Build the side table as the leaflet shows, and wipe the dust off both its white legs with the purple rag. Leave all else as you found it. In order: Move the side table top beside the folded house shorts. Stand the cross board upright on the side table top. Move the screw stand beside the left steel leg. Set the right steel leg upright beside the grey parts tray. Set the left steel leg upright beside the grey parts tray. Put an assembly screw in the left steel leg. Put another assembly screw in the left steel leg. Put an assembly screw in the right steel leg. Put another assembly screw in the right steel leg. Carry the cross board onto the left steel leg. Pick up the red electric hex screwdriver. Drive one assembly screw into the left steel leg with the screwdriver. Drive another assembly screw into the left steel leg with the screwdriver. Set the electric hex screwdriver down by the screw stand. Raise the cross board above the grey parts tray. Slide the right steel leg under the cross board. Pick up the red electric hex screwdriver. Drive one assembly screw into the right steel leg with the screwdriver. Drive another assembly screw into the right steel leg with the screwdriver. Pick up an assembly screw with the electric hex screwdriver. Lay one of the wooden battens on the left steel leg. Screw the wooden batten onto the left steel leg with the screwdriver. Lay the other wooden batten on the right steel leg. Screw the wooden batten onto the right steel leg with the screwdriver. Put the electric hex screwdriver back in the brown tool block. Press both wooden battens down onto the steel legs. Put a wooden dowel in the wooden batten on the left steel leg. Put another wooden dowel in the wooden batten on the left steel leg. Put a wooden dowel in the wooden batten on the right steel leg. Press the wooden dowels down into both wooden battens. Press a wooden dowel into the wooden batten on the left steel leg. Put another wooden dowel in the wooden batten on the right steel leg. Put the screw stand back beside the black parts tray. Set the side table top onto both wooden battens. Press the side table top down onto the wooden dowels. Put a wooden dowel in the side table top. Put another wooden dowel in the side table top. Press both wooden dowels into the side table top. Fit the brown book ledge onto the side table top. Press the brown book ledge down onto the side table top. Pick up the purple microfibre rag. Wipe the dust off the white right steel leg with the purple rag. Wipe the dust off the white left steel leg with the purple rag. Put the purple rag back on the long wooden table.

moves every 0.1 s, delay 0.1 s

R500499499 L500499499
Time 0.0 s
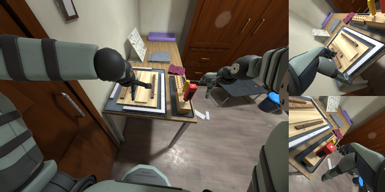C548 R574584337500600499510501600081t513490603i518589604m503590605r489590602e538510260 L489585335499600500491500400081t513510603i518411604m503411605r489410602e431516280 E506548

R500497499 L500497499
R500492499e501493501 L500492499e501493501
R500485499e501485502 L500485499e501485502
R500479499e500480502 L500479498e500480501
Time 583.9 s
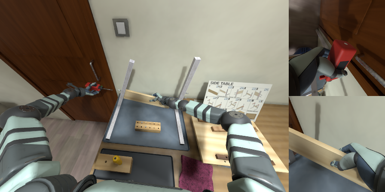C548 R513647373423563508508496600011t509528605i518552607m501552608r490553604e590589294 L405632395554490584496400491033t511489605i522445607m503441606r489439603e395576291 E506548

Rt501501499i500501499m500501499r500501500 L499488478
Rt501501499i500501499m500501499r500502500 L500488478500499502500
R502498499t501497499i500505499m500505499r500505499 L504489481500498505500
R502496499t503494500i499507499m501505499r500506499 L508489484501498507500
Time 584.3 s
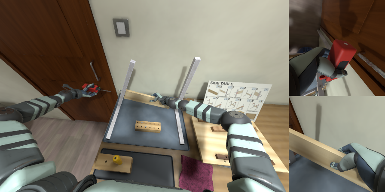C548 R513647373423563508508496600015t509526604i520553606m501554607r489555604e591589294 L404628386553491585499400491033t511489605i522445607m503441606r489439603e388566281 E506548

R497492499t503492500i499507499m501506498r500506499 L510489487501497509500
R490489499500499499500t502491501i499507500m501506499r500508499 L511489489501496511500
R480487500499498498500t501491500i499508500m501508499r500510499 L511489490501496512500
R472488501t501490500i499509500m501509500r500511500 L510490490501496512500
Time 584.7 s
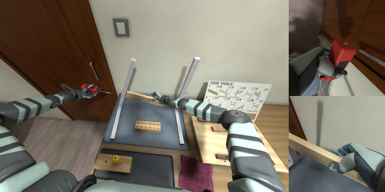C548 R510643373423564507507497600033t512517604i518562606m503561606r489563602e588586296 L408624381549497587514402489033t511489605i522445607m503441606r489439603e387559277 E506548

R468488501499499498500t501490500i499507500m501508500r500508500 L509490490501496511500
R468488500499498498500r500503500e477496510 L509491490501497509500
R469487501499498498500t500495500e475497510 L507492493501498506500e504491500
R469488501499499498500r500499500 L505495496500498504500
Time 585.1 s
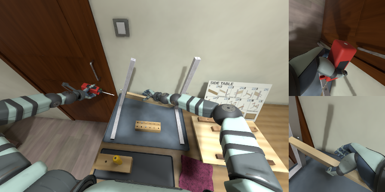C548 R496638374425566504504498600052t513506604i517570606m504570606r489572602e578582301 L411620378545503589529405489033t511489605i522445607m503441606r489439603e387553274 E506548

R468488501499499498500t501500500
R468490500499499499500t500502500
R469490500
R473494499t500503500
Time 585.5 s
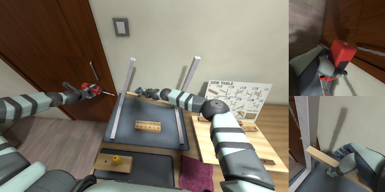C548 R482633375426567502502500600053t513505604i517570606m504571606r489571602e566580304 L412620377543504590532406489033t511489605i522445607m503441606r489439603e388553275 E506548

R483496499t500503500
R492497499500499500500
R498498499t500502500
R500499498t500502500
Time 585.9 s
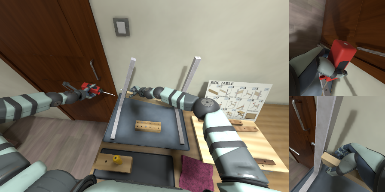C548 R475632375426568501502500600050t513507604i517570606m504571606r489571602e561580304 L412620377543504590531406489033t511489605i522445607m503441606r489439603e388553275 E506548

hold
hold
hold
hold
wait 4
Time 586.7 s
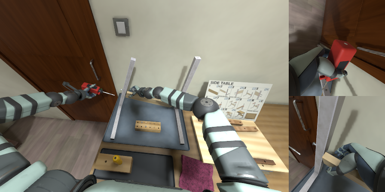C548 R475632375426568501502500600049t513509604i517570606m504571606r489571602e561580304 L412620377544504590531406489033t511489605i522445607m503441606r489439603e388553275 E506548

Rt500500501 L501498499
hold
hold
hold
Rt500497500i500499500m500498500r500498500
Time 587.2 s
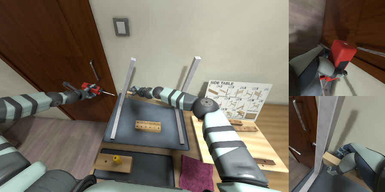C548 R475632375426568501502500600050t513508605i517570606m504571606r489571602e561580304 L412620378544504590531406489033t511489605i522445607m503441606r489439603e388553275 E506548

Ri500496500m500495500r500495500
Rt500496500i500492500m500491500r500492500
Rt500496500i500490500m500489500r500490500
Ri500495500m500494500r500495500
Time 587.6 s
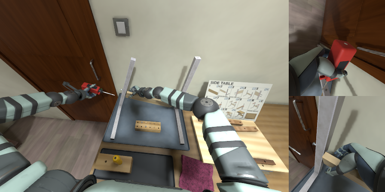C548 R475632375426568501502500600047t513505605i517565606m504564606r489565602e561580304 L412620377544504590531406489033t511489605i522445607m503441606r489439603e388553275 E506548

Rt500496499i500495499m500496499r500495500
Rt500510500i500493499m500498499r500494500
Rt502531496i500484495m500493497
Rt504548486i500476490m500488495
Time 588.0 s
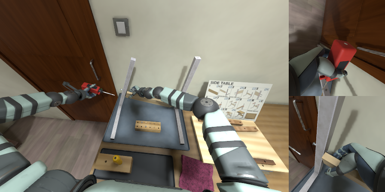C548 R475632375426568501502500600029t513513605i517553604m504557604r489556602e561580304 L412620378544504590531406489033t511489605i522445607m503441606r489439603e388553275 E506548

Rt504544482i499479489m500488495
Rt499492502i500510504m500505503r500502500
Rt498494502i497512504m500509504
Rt498493502i496513504m500509504r500502500
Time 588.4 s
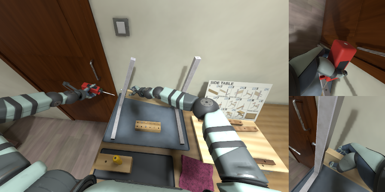C548 R475632375426568501502500600016t514524604i520552604m504553604r489556602e561580304 L412620377544504590531406489033t511489605i522445607m503441606r489439603e388553275 E506548

Rt499497500i497505500m500503501
R502500499t499500500i499499500
R504500499t500501499i500497499m500499499
R506499499t500501500
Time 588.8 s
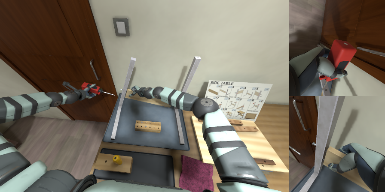C548 R475632375426568501502500600026t512520605i517559606m504559606r489558602e561580304 L412620377544504590531406489033t511489605i522445607m503441606r489439603e388553275 E506548

R506499499499500500500m500499500
R506499500
R504500500
R502501499
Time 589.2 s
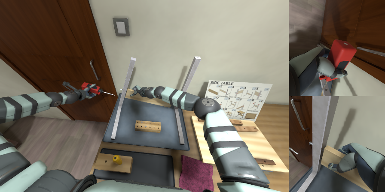C548 R477633376426568501502501600024t512521605i517557605m504558606r489558602e563580304 L412620377544504590531406489033t511489605i522445607m503441606r489439603e388553275 E506548

R500502498
R498503498
R497503499
R496503499
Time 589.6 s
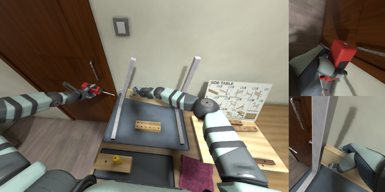C548 R476634376426568501502501600024t512521605i517557605m504558606r489558602e562580304 L412620377544504590531406489033t511489605i522445607m503441606r489439603e388553275 E506548

R497502498
R498502498
R499501498
R499500498
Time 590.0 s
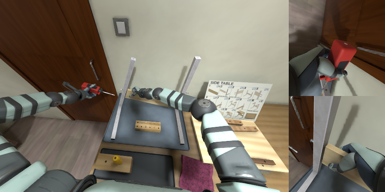C548 R475635376426568501502501600024t512521605i517557605m504558606r489558602e560582304 L412620377544504590531406489033t511489605i522445607m503441606r489439603e388553275 E506548

R499500498
hold
hold
hold
Rt501509500i500493500m500491500
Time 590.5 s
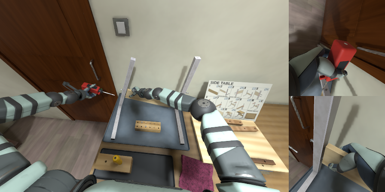C548 R475635376427568501502501600024t512521605i517557605m504558606r489558602e560582304 L412620378544504590531406489033t511489605i522445607m503441606r489439603e388553275 E506548

hold
Ri500494500
Rt501507499m500496499
Rt501510498i500497500m500494498
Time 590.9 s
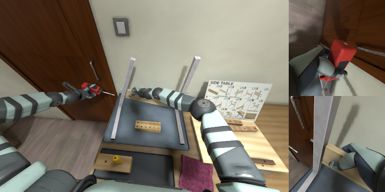C548 R475635376427568501502501600012t513526605i518551606m503551606r489558602e560582304 L412620378544504590531406489033t511489605i522445607m503441606r489439603e388553275 E506548

Rt501514496i500496499m500492496
Rt501516495i500495498m500491495
Rt501518494i500494498m500489494
Rt502520493i500494498m501488494
hold
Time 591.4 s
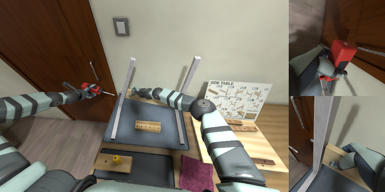C548 R474635376427568501501501600011t513527605i518551606m503551606r489558602e560582304 L412620378544504590531406489033t511489605i522445607m503441606r489439603e388553275 E506548

hold
Rt502521492i499489496m500494497r500496500
Rt505538479i498479490m500488494r500492500
Rt508548464i498471483m501483491r500490500
Rr500490500
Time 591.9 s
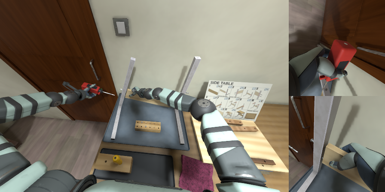C548 R474635376427568500501501600010t513528605i519550605m502551606r489553603e560582304 L412620378544504590531406489033t511489605i522445607m503441606r489439603e388553275 E506548

Rr501491496
Rr502489495
Rr502489495
Rr501491496
hold
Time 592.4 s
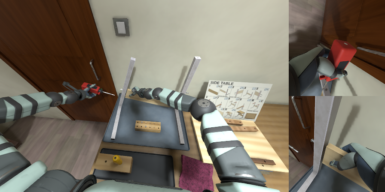C548 R474635376427568500501501600009t512528605i518550605m500551605r489551603e560582304 L412620378544504590531406489033t511489605i522445607m503441606r489439603e388553275 E506548

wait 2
L502499499
R501500499499501500500 L503500500
R501500499498501500500 L506502501501499500500
L509504503501498499500
R501500499498500501500 L512506504501497499500
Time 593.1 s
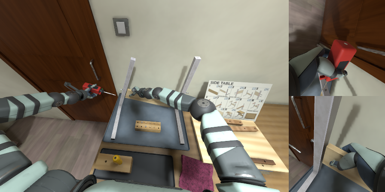C548 R474635376427568499501502600009t512528605i518550605m500551605r489551603e559581304 L414622379542503591531406489033t511489605i522445607m503441606r489439603e389553277 E506548

Rm504482490 L512506504501497499500
L512506504500497499500
R500500498499501500500 L510505503500498499500
R500500499498501500500t508547465m499483491 L507503502500499499500
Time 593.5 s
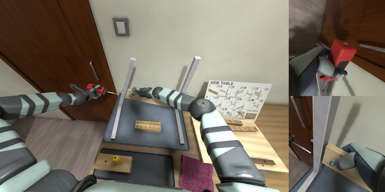C548 R474635376427568498500503600009t513528605i518550605m505551605r489551603e559581304 L418625381539502592530405489033t511489605i522445607m503441606r489439603e392554281 E506548

L504500500500499499500
R500500499499500501500 L502499499
hold
hold
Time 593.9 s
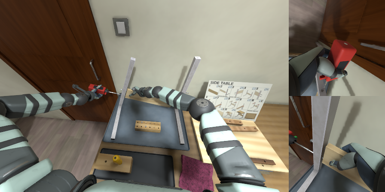C548 R474635376427568496500505600009t513528605i518550605m508550605r489551603e558581304 L420626382538501593529405489033t511489605i522445607m503441606r489439603e393555283 E506548

hold
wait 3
L503498499
L505498498
L506499498
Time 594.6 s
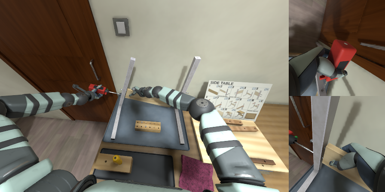C548 R474635376427568496500505600009t513528605i518550605m508550605r489551603e558581304 L421626381538501593529405489033t511489605i522445607m503441606r489439603e393554284 E506548

L505500499
Rt509547464i498472484m496482490r502490496 L504501500
L504500500
R500500498 L504500499
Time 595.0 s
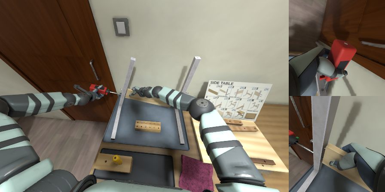C548 R475635376427568496500505600009t513528605i518550605m505550605r490551603e558581304 L422626382538501593529405489033t512489606i522445607m503441606r489440603e394555285 E506548

Rm499483491 L505500499
L505500499
L506499499
R498499498m496482490r501491496 L507499499
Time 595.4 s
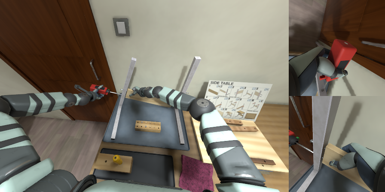C548 R475636376427568496500505600009t513528605i518549605m509550605r490551603e559581304 L422627382538501593529405489033t513489606i522445607m503441606r490440603e394555285 E506548

R496499498 L508500499
R495498498 L509500498
Rm500484492 L510499498
R495499497 L510499499
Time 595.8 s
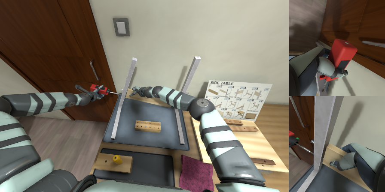C548 R475635376427568497500505600009t511528605i517549605m502550605r490551602e559581304 L423627382537501593529405489033t513489606i522445607m503441606r490440603e395555286 E506548

Rt511547464i499473485m502486493
L509500498r500499498
Lr499499497
Rm500484492r500492496 L508500498r499499497
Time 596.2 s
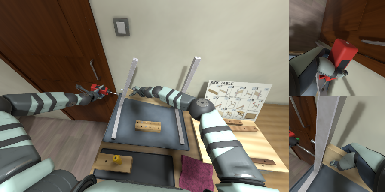C548 R475635376427568496500505600009t512528605i518550605m505550605r490551602e558581304 L424627382538501593529405489033t513488606i522445607m503441606r490438601e395555286 E506548

Lr499502498
Rm499483491 Lt499484498r500504500
Rm497482490 L508500498r501506502
Rm499483492
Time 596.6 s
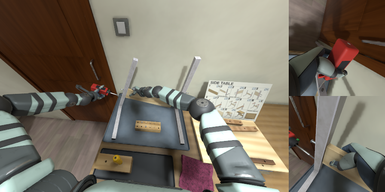C548 R475635376427568496500505600009t512528605i517549605m502550605r490551602e558581304 L424627382537501593529405489032t512488605i522445607m503441606r489437601e395555286 E506548

Rm502486494
Rm499483491 Lr500502500
Rt510547465m498482490r501493497 Lr501504499
Ri498472484m500483491 Lr501505498
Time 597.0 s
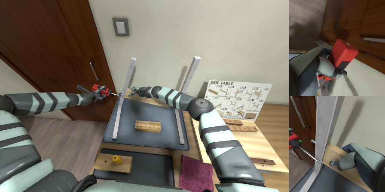C548 R473635376427568496500505600009t513528605i518550605m505550605r490551602e557581304 L425627382538501592529405489032t510488605i522445607m503441606r489437603e395554286 E506548

Lr501507498
L500498499r501509498
Rm498481489 Lr501510498
hold
Rm499482490 L500498499
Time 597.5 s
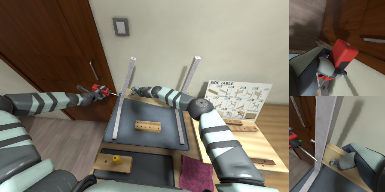C548 R473635376427568496500505600009t514528605i518550605m505550605r490551602e557581304 L425627382538501592529405489032t510488605i522445607m503441606r490438602e395555286 E506548

Rm500484492
Rm502486493
Rm504488494
L502499499
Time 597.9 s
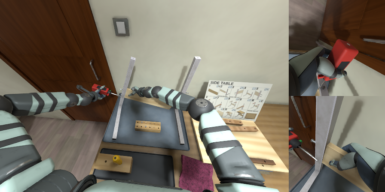C548 R473635376427568496499505600009t515528605i518550605m502550605r490550601e557581304 L425627382538501592529405489032t510488605i522445607m503441606r490439602e395555286 E506548

Rt507547465m501485492r500495498 L505500499
L506500499
hold
Rm500484491 L502499499
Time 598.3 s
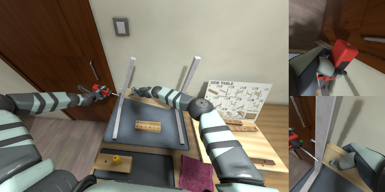C548 R473635376427568496500505600009t515528605i518550605m504550605r490550601e557581304 L426628382538501592529405489032t510488605i522445607m503441606r490439602e396555287 E506548

L502499499
hold
Rm499483490 L502498499
hold
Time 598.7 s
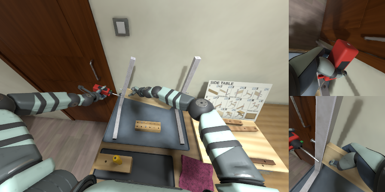C548 R473635376427568496500505600009t515528605i518550605m504550605r490550601e557581304 L427628382538501592529405489032t510488605i522445607m503441606r490439602e396555287 E506548

Rm500484492
Rm503488494
hold
hold
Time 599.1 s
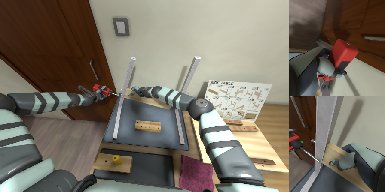C548 R473635376427568496500505600009t514528605i518550605m503550605r490550601e557581304 L427628382538501592529405489032t510488605i522445607m503441606r490439602e396555287 E506548

Rm501485493
hold
L501498499
Rt507547465m504488494
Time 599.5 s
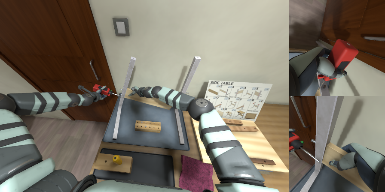C548 R473635376427568496500505600009t514528605i518550605m500550605r490550601e557581304 L427628382538501592529405489032t510488605i522445607m503441606r490439602e396555287 E506548

hold
hold
Rm502485492 L504499499
L507500499
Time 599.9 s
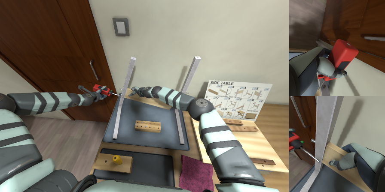C548 R473635376427568496500505600009t514528605i518550605m504550605r490550601e557581304 L428628382538501592529405489032t510488605i522445607m503441606r490439602e396555287 E506548

Rm500484492
Rm499483491 L503499499
hold
Rm503487494 L501499499
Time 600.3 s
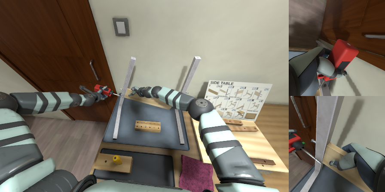C548 R473635376427568496500505600009t514528605i518550605m501550605r490550601e557581304 L429629382538501592529405489032t510488605i522445607m503441606r490439602e397555288 E506548

Rm502486493
L502499499
hold
L501498499
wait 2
R501500498 L495497499
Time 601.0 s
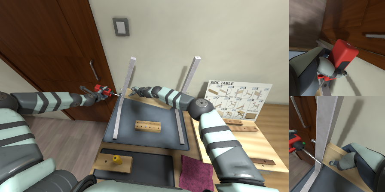C548 R473635376426568496500505600009t514528605i518550605m502550605r490550601e557581304 L429629381538501592529405489032t510489605i522445607m503441606r490439602e397555288 E506548

R502500498 L489495499
R503500498 L483493500
R503500498 L481491500
R503500498m502485492 L488494499
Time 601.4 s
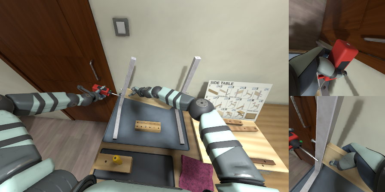C548 R474635376426568496500505600009t514528605i518550605m502550605r490550601e558581304 L425627382538501592529405489032t510489605i522445607m503441606r490439602e395555286 E506548

hold
R502500499 L501498498
hold
Rt506547466m501484492
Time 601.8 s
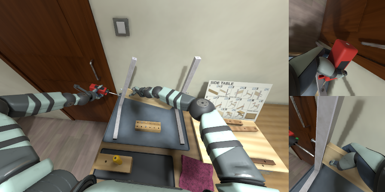C548 R474635376427568496500505600009t514528605i518550605m504550605r490550601e558581304 L421626382538501593529405489032t511489605i522445607m503441606r490439602e393555284 E506548

hold
Rm500483491r500496499
Rm498482490
hold
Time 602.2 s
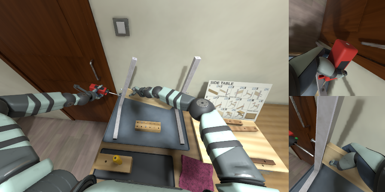C548 R474635376427568496500505600009t514528605i518550605m503550605r490550602e558581304 L421626382538501593529405489032t511489605i522445607m503441606r490439602e393555284 E506548

Rm502485492r501495498
Lt502486498i496513497r500501500
Rm500483491 Lt504466490i495524491m500510497r500503499
Rm497481489 Lt507450477i495534483m501515494r500507499
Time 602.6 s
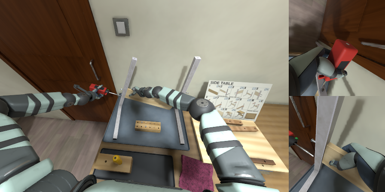C548 R474636376427568496500505600009t514528605i518550605m508550605r490550602e558581304 L421626382538501593529405489032t511488605i520445607m503442606r489439602e393555284 E506548

R500499499501499500500 Lt508447471i496538479m501517493r501508498
R501499499501498499500m501485492 Lr501508498
R501499499501498499500 Li497535481m500514493
R500499499501498500500m503487494 Li497533483
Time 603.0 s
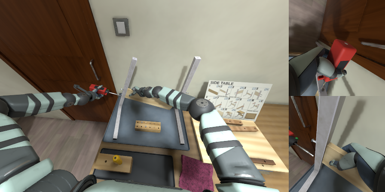C548 R474635376427568496498505600009t514528605i518550605m500549605r490549601e558581304 L421626382538501593529405489028t511486605i519448606m504445605r489439602e393555284 E506548

R500499499502498500500 L501498499
R501499499502498500500
R501499500502498500500
R501499500502498500500
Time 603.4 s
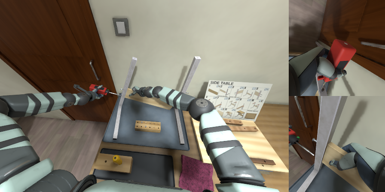C548 R474635376427569495495502600009t514528605i518550605m500549605r490549601e558581304 L421626382538501593529405489028t511487604i518448606m503445605r489439602e393555284 E506548

R500499499501498500500t505547466i498471483r500497499
R501499499501498500500
R501499499501498501500
hold
